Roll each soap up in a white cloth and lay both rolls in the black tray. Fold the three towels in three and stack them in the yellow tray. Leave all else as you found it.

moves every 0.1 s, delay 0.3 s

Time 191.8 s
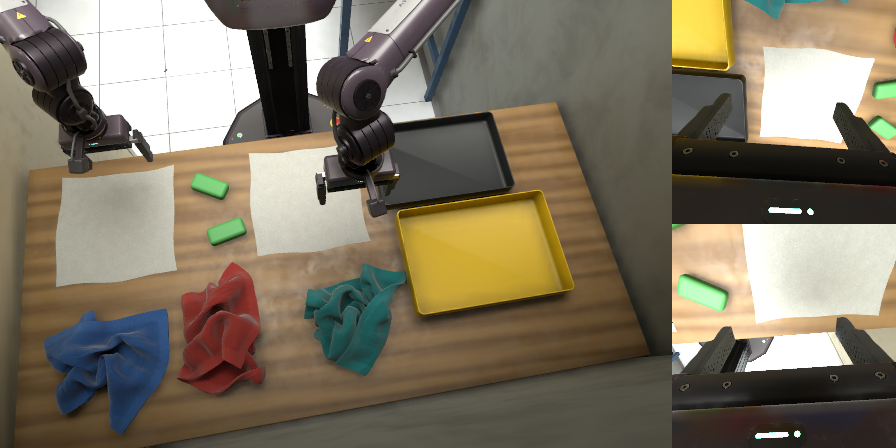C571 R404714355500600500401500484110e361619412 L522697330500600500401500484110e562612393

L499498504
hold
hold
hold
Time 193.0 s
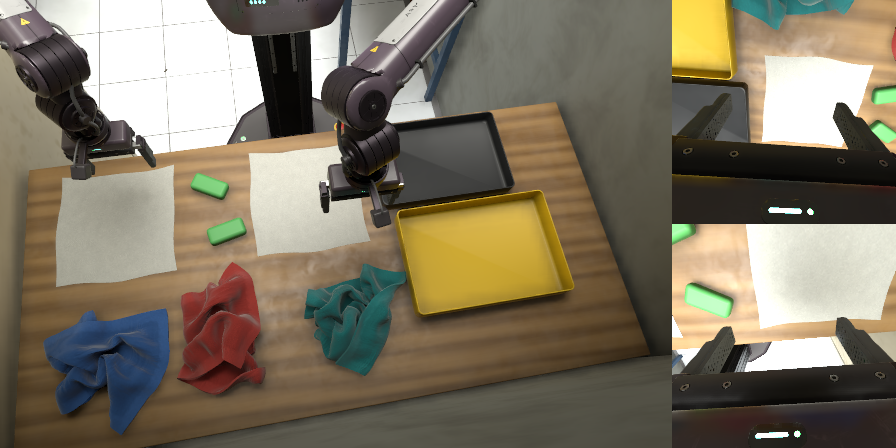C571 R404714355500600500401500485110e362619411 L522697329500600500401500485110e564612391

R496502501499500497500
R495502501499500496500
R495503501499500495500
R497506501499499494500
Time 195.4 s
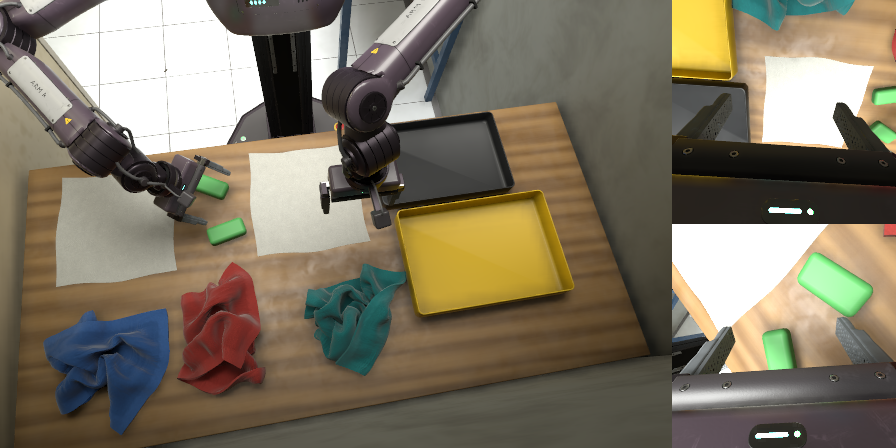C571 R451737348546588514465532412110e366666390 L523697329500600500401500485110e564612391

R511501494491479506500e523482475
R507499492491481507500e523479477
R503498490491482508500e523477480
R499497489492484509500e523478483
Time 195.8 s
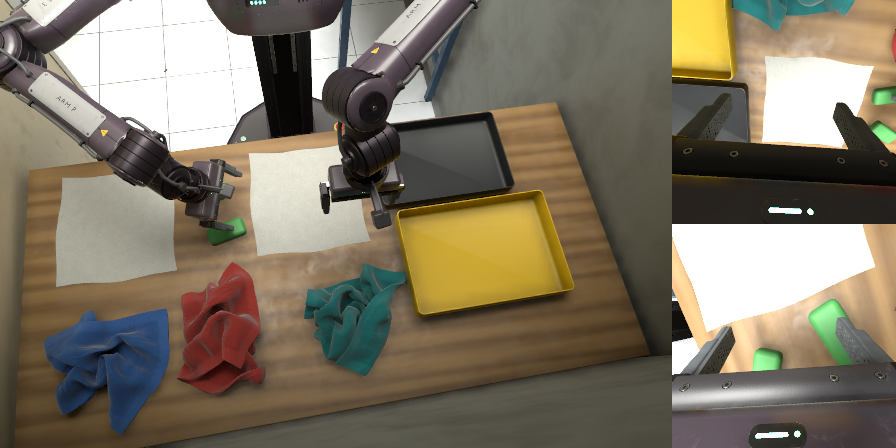C571 R458738345534593516496518402110e376659377 L523697329500600500401500485110e563612391

R496497488492486509500e521479486
R494496487493487509500e520479488
R493494487493488508500e518480491
R492494488494490507500e514482494
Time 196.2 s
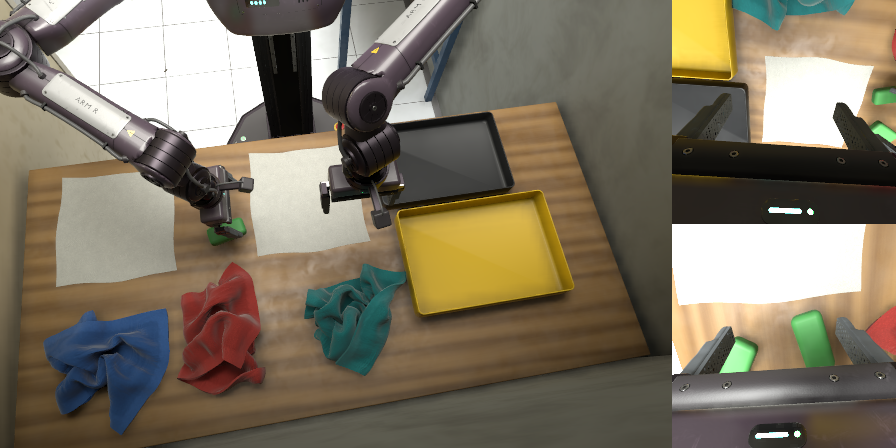C571 R458738341520597511517508402110e383652371 L523697329500600500401500485110e563612391

R492494489495493507500e512485495
R493494491496494506500e511487496
R494495493497495505500e509489497
R496497496498497503500e506494498
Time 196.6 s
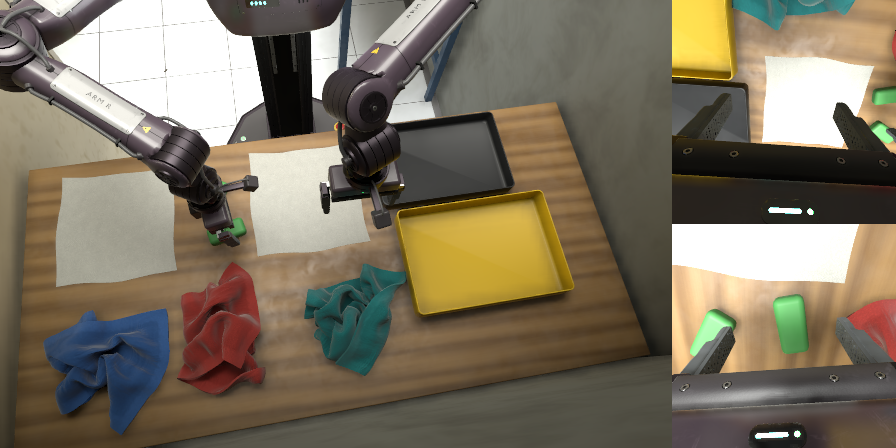C571 R454735334505600504534501406110e391641367 L523697329500600500401500485110e564612391

R498498498498498502500
hold
hold
hold
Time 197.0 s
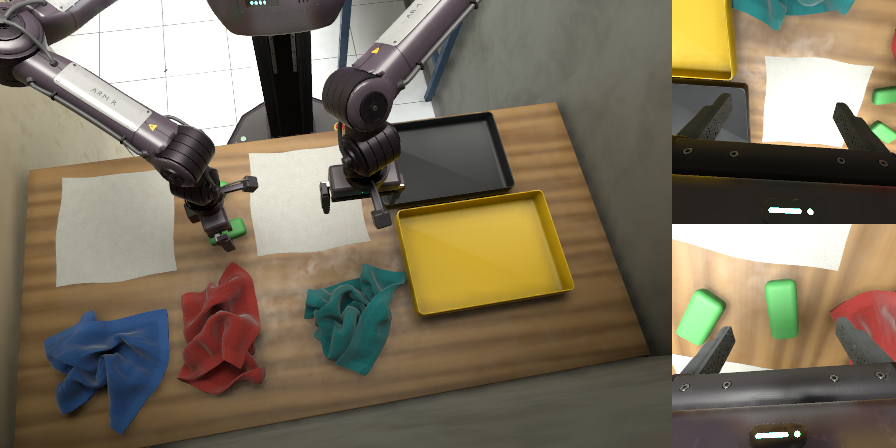C571 R452734331500600500539500408110e393638367 L523697329500600500401500485110e564612391

hold
hold
R500498502
hold
R501499502
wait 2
R500502501500500500460
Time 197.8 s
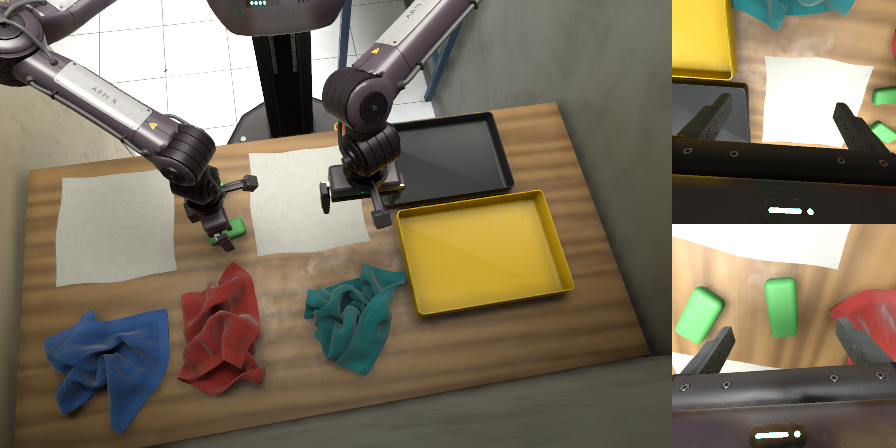C571 R452734332500600500539500408110e393638367 L523697329500600500401500485110e564612391

R500506502500500500460
R500511502500500500460
R500516502
R500520502500500500466
R500521502
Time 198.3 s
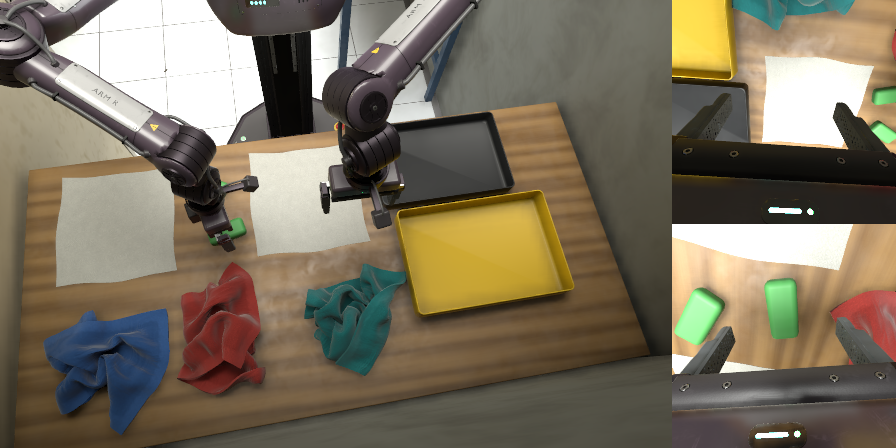C571 R452736332500600500539500408108e393639366 L523697329500600500401500485110e564612391

R500519502
R500517502
R500513501
R500510501
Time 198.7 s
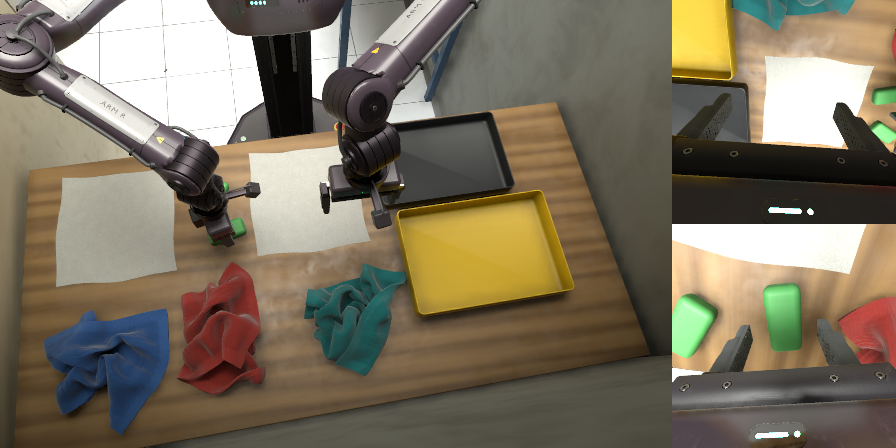C571 R452745332500600500539500408070e394644365 L523697329500600500401500485110e564612391

R501507501
R500504501
R500501501
hold
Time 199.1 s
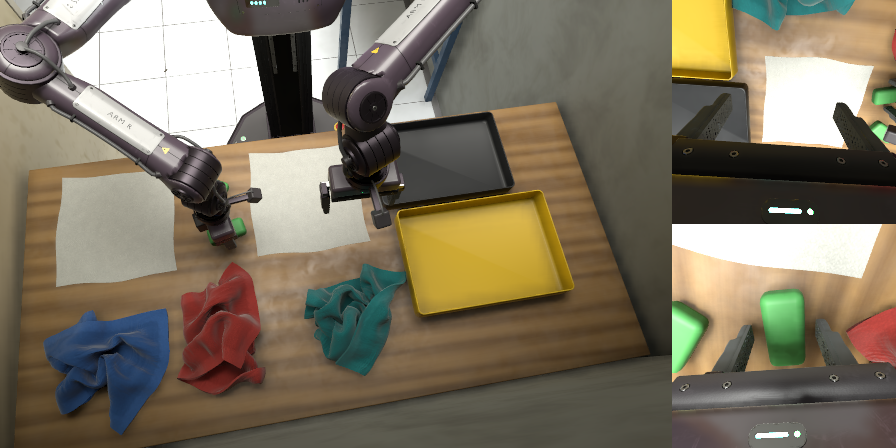C571 R452751332500600500539500408066e395647364 L523697329500600500401500485110e564612391

hold
R500499501500500500495
hold
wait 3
R500499501500500500495
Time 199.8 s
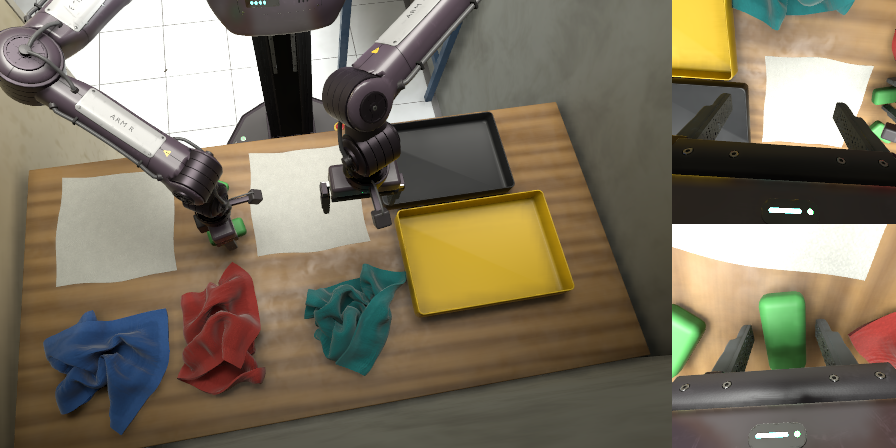C571 R452752332500600500539500408066e395647364 L523697329500600500401500485110e564612391

hold
R500499501500500500495
hold
R501499501500500500495
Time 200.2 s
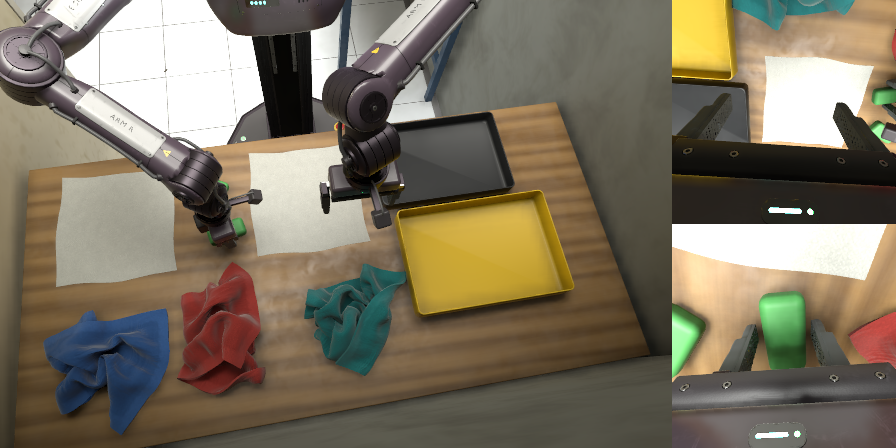C571 R452752332500600500539500408056e395647364 L523697329500600500401500485110e564612391

hold
R500500501500500500495
hold
R500499501500500500495
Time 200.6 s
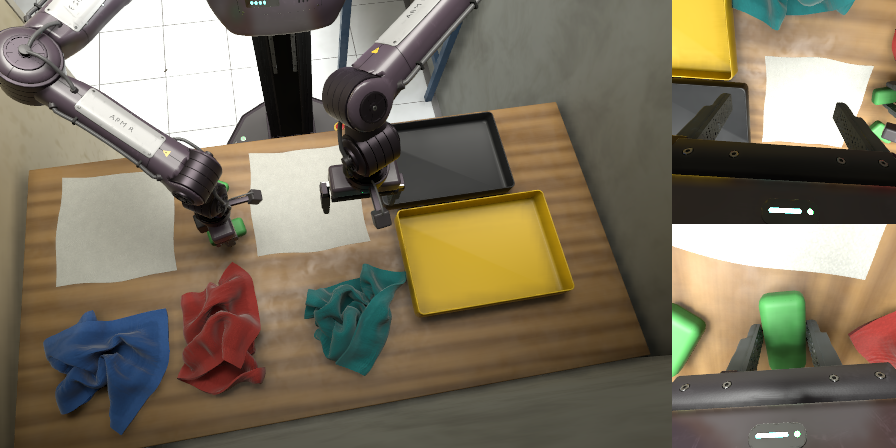C571 R452752332500600500539500408046e395647364 L523697329500600500401500485110e564612391

hold
hold
hold
hold
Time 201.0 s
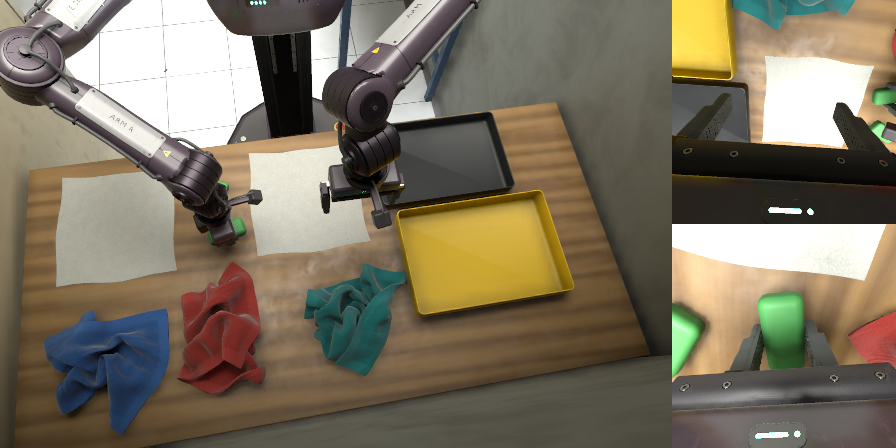C571 R452752332500600501539501408041e395647364 L523697329500600500401500485110e564612391

R501496502
R502493502e503494499
R503487503
R506482505
R511480508500502500500
R516483513500503500500
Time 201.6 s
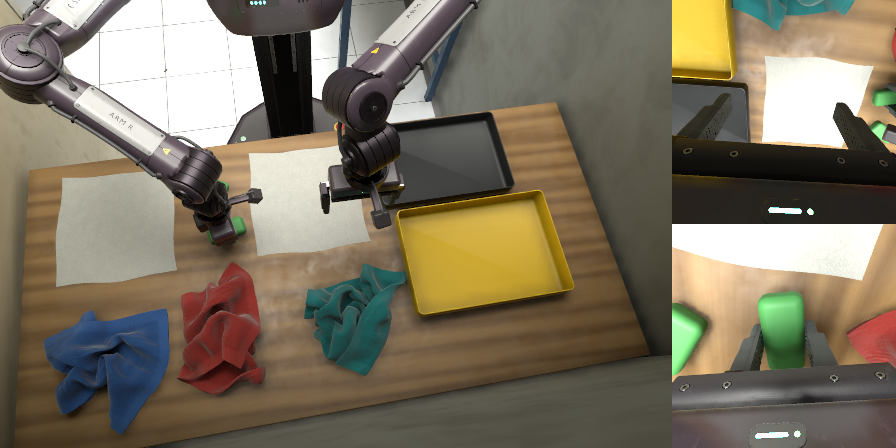C571 R453749333500600501539500408041e395645364 L523697329500600500401500485110e564612391

R525489519500504500500
R531494523500505501500
R536498526500506500500
R538500529500506500500e529503491
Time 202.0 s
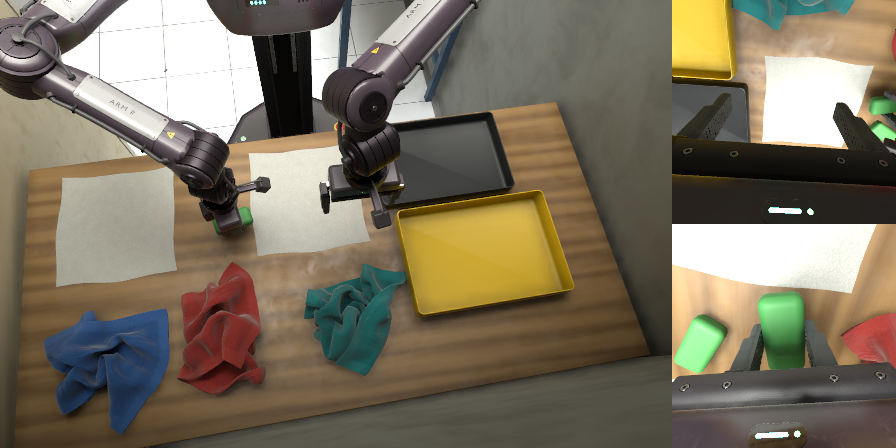C571 R460742338500600500535500406041e398642364 L523697329500600500401500485110e564612391

R537501529500507500500e532502492
R537500528500507500500
R536501527500506500500
R534502526500506500500e535503496
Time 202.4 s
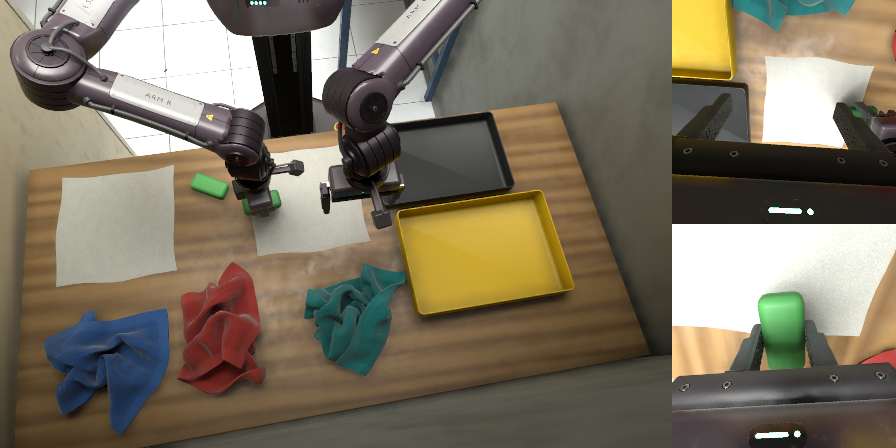C571 R476742349500600500526500403041e410643360 L523697329500600500401500485110e563612391

R528506522500505499500e533498499
R522509517500504499500e527501500
R514511511
R508512506500501500500
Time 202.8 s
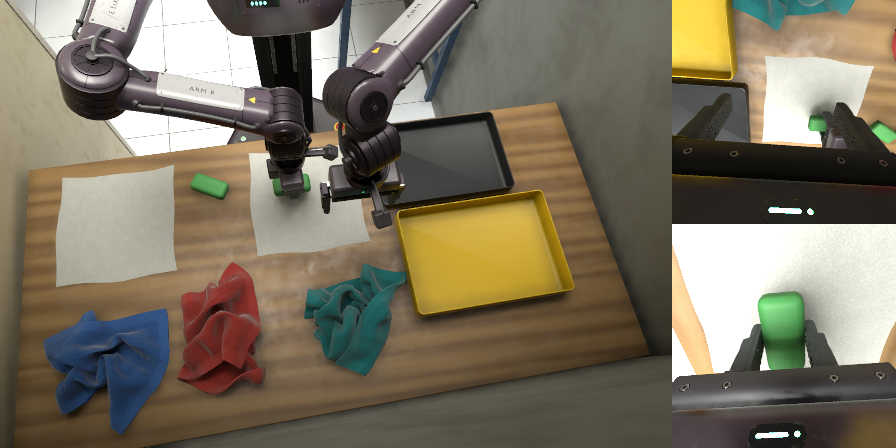C571 R491744360500600500517500401041e425644358 L523697329500600500401500485110e563612391

R504509503
R502505502
hold
hold
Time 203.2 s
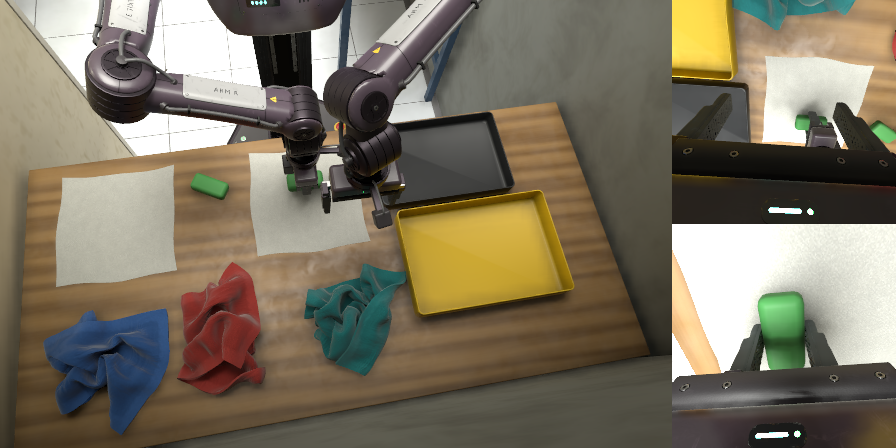C571 R496749363500600501515501401041e430647358 L523697329500600500401500485110e564612391

R499499501
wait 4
R499499501
hold
hold
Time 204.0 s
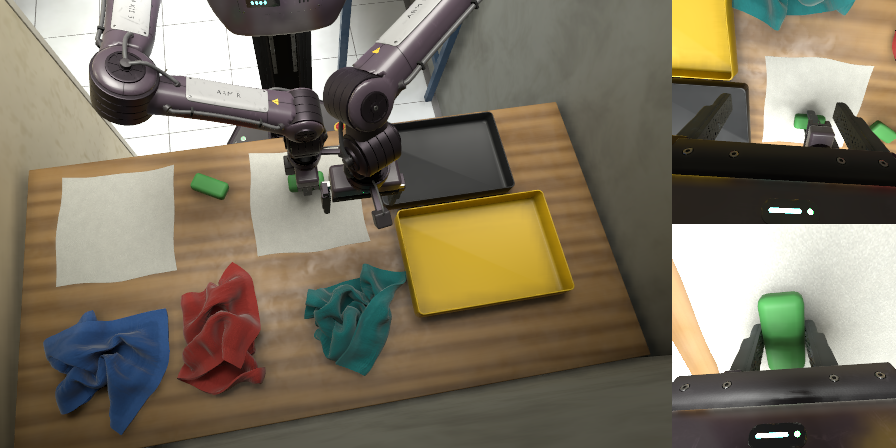C571 R496750363500600500515500401041e431648357 L523697329500600500401500485110e564612391

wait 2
R499500501
R499501501
R499502501
R500503501
R500503501
R499503501
R499503501
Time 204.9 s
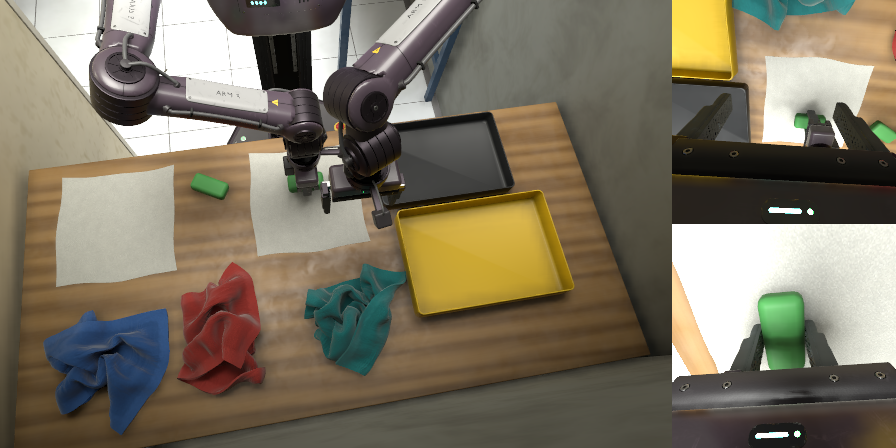C571 R496751363500600500515500401041e431649357 L523697329500600500401500485110e564612391

hold
R499499501
hold
hold
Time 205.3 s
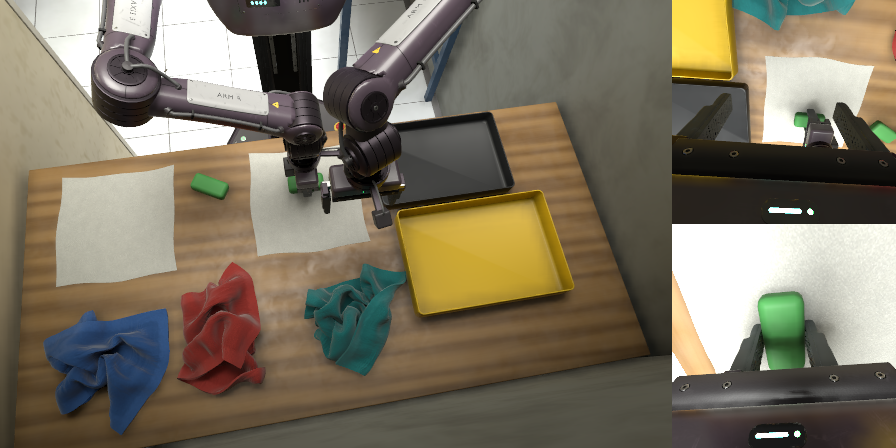C571 R496752363500600500515500401041e431649357 L523697329500600500401500485110e564612391

hold
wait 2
R500499500500500500521
hold
hold
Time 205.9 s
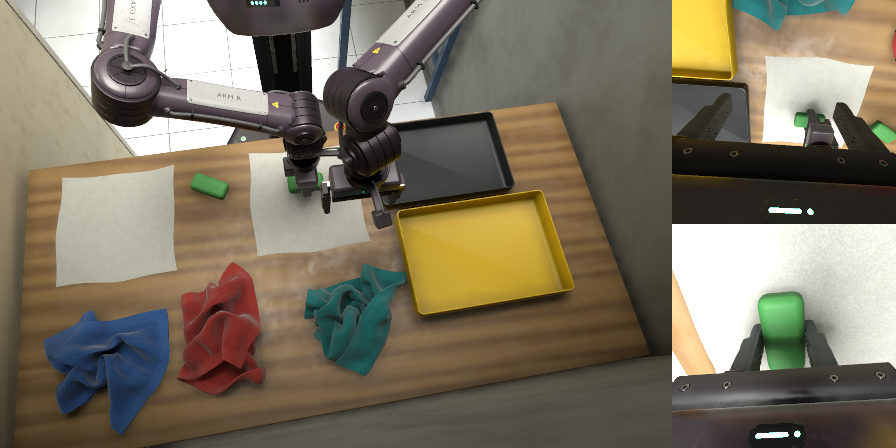C571 R496752363500600500515500401041e431649357 L523697329500600500401500485110e564612391

hold
hold
hold
hold
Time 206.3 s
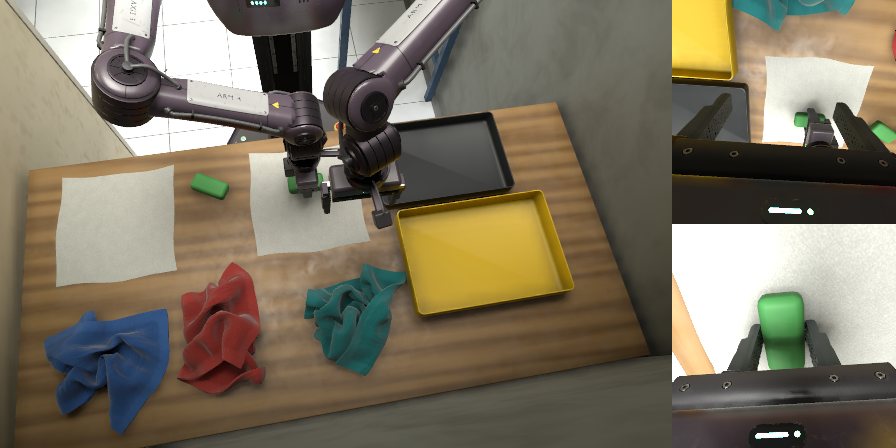C571 R496752363500600500515501401052e431649357 L523697329500600500401500485110e564612391

hold
R499497501 L501501503500502500460
R499493502 L503502506500504500460
R499487502 L506505511500507500460
R498483502 L508507515500511500500
R496482502 L509510518500514500460
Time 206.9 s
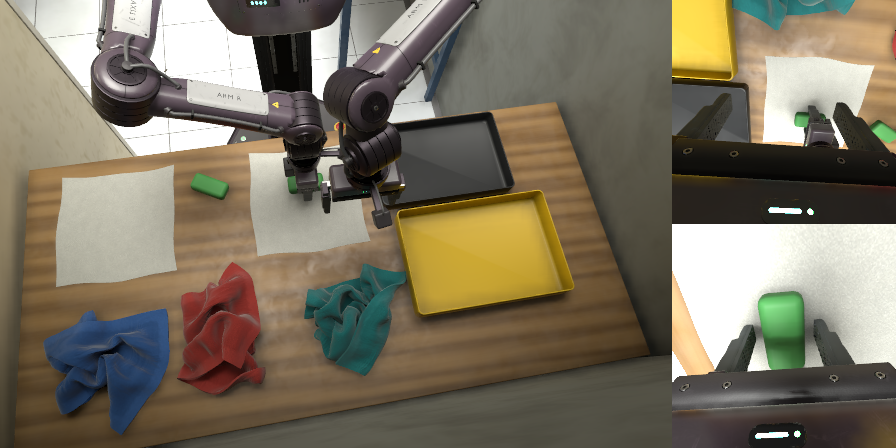C571 R496751363500600500515500401062e430648357 L523697329500600500401500487110e565612392

R493484504 L508513521500516500460
R491488506 L505515523500516500460
R489493507 L502516524500517500466
R488497508 L500517524500517500500e509502505
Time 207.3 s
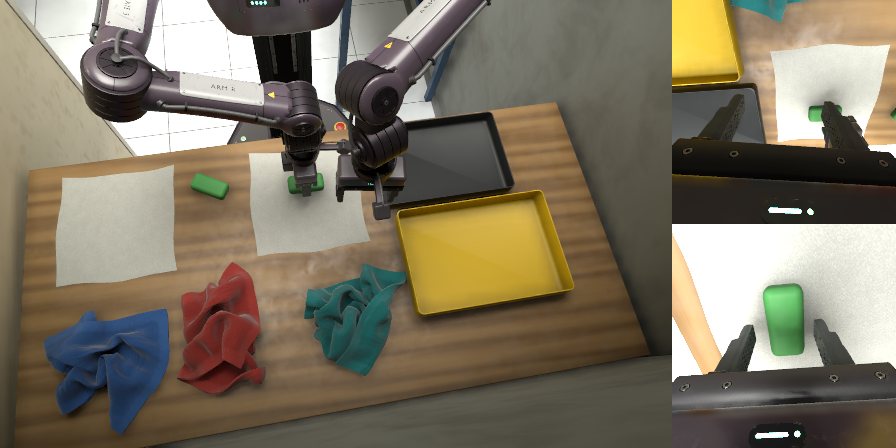C571 R495744363500600500515500401062e427645358 L527702336500600500400500505069e572613395

R487499509 L499518524500517500500e508501505
R487499509 L499518525500517500500
R487499509499500500500 L499518525500516500500
R487499509 L499518525500516500500
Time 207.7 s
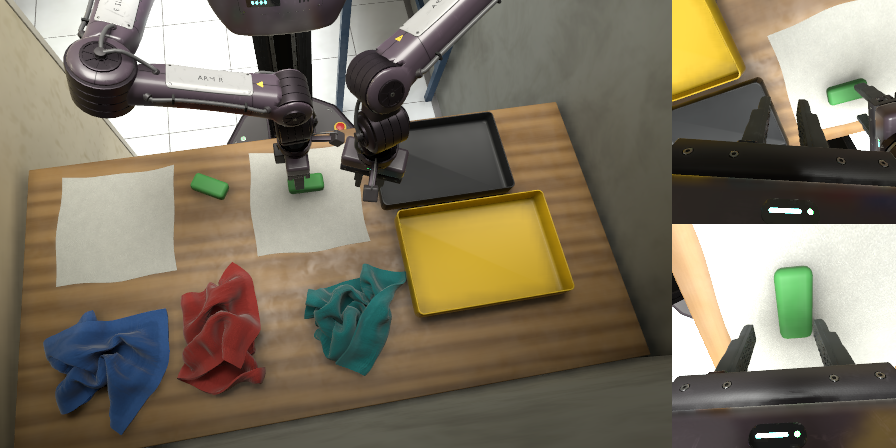C571 R490741366500600500515500401062e423644358 L529709346500600500405500531027e577613398

R487499509 L500518525500517500500
R487499508 L499517524500517500500
R487499508 L499517524500517500500e509512500
R487500509 L498518524500517500500e509515498
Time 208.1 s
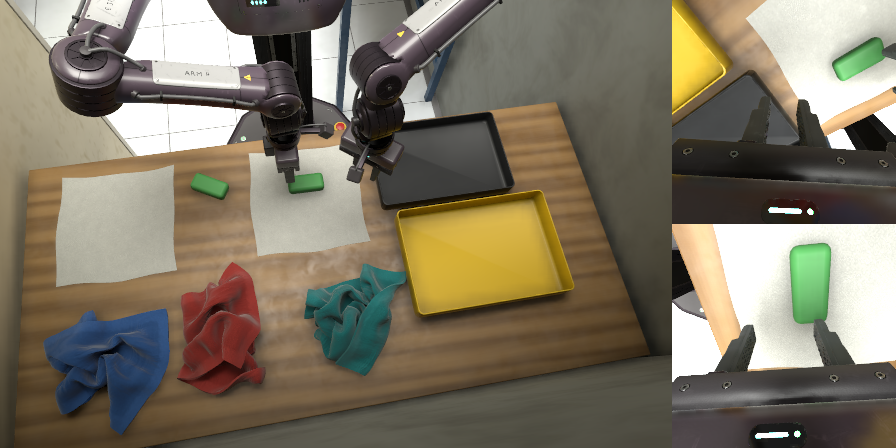C571 R485741370500600500515500401062e418643358 L529718357500600500416500554027e581616400

R488501509 L496519524500517500500e504511497
R488502508e491499502 L493519524500517500500e499507494
R488503507 L491519523500517500500
R488505508 L489520522500517500500
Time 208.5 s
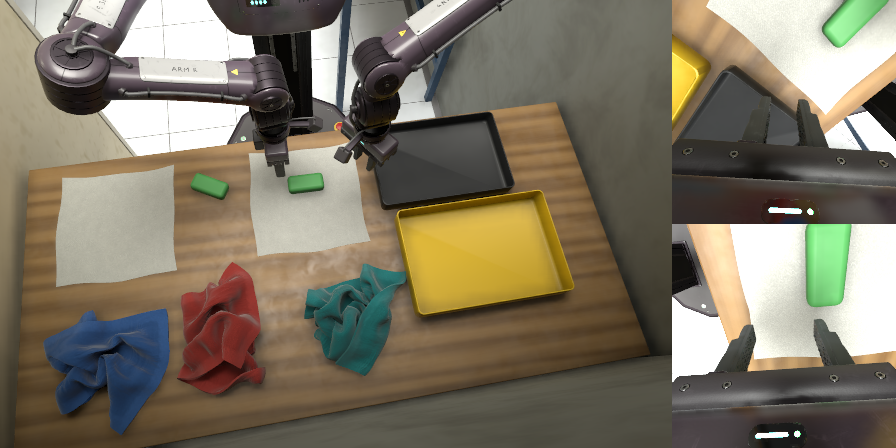C571 R479741374500600500515500401062e413644359 L528726367500600500433500575027e585620400

R488506508 L488520522500517500500
R489506508 L488520522500516500500
R489506508 L487520522500516500500e494521486
R490505507 L489518520500515500500e498527488
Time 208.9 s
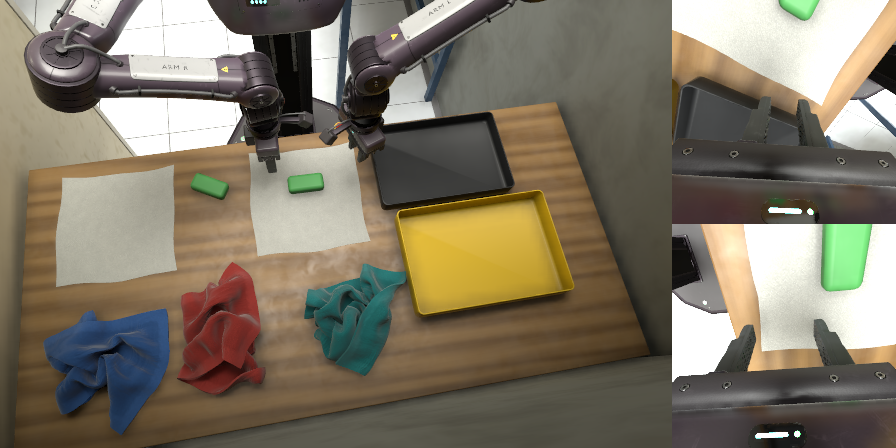C571 R475743377500600500515500401062e411644359 L525734376499600500453500588027e583623397

R492504506 L491515516500513500500e500525491
R494503505 L493510512499509500500e497516493
R496502503 L495506508499505500500
L498503504500502500500
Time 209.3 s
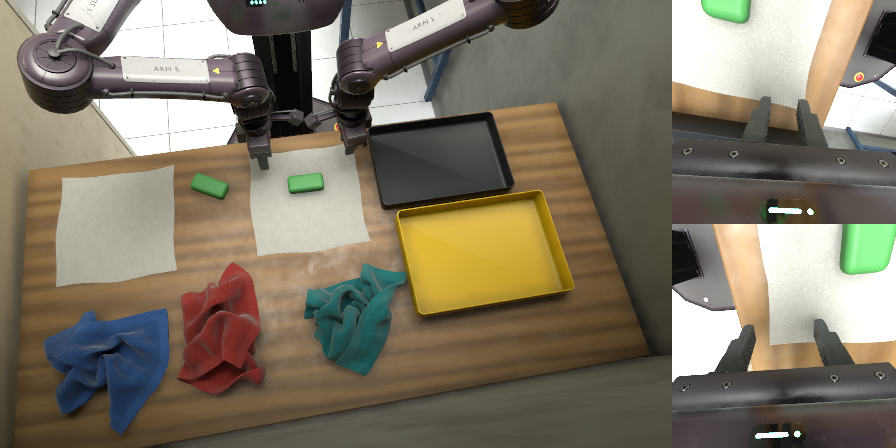C571 R470746380500600500515500401062e406646360 L520744386500600500478500598027e580634390

R499500501
L500499501500500500500
L500499501
hold
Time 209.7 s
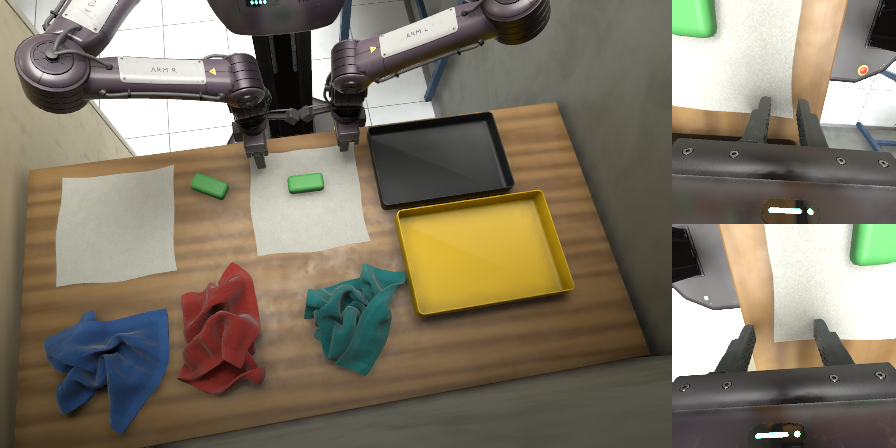C571 R469746381500600500515500401062e406646360 L518746389500600500485500599027e579636389

hold
hold
hold
hold
R500499501500500500495
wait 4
R500500501500500500495
hold
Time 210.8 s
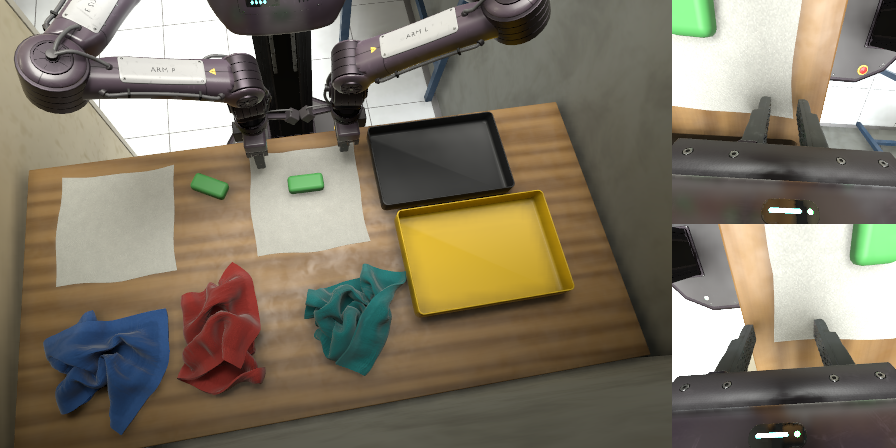C571 R469746381500600500515500401059e406646361 L518746389500600500485500599027e579636389

R500500501500500500495
hold
R500499501500500500495
hold
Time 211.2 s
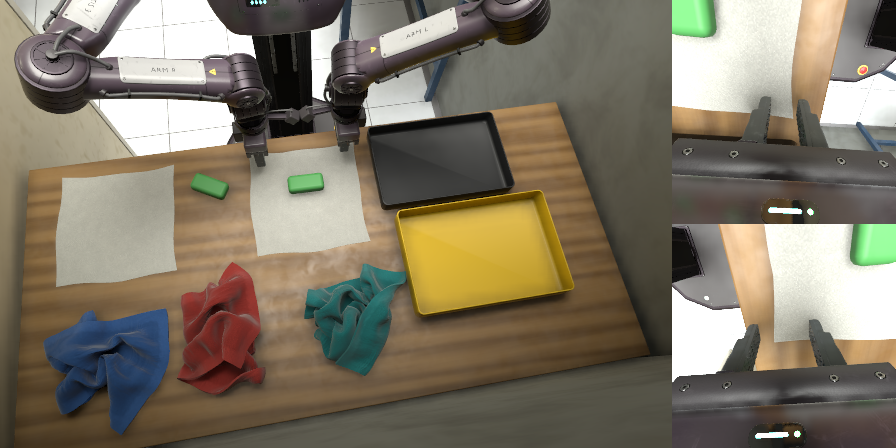C571 R469746381500600500515500401052e406646360 L518746389500600500485500599027e579636389

R499499501500500500495
hold
R500500501500500500495
hold
